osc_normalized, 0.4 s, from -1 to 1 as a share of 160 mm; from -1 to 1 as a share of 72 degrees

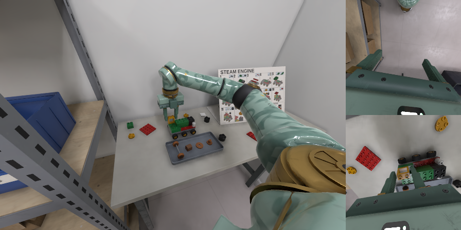R 550 -356 86, 0 0 -100, -39 -92 1, 40. L 225 463 152, -1 -1 -100, -86 50 0, 110. Base. Head -42 36. Camera 205 -59 428, 60 -54 -59, -67 -74 0

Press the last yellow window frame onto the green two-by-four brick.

[-0.001, -0.004, 0.019, 0.000, 0.000, 0.000, 0.17, 0.000, 0.000, 0.000, 0.000, 0.000, 0.000, -1.00, 0.000, 0.000, 0.000, 0.000, 0.000]
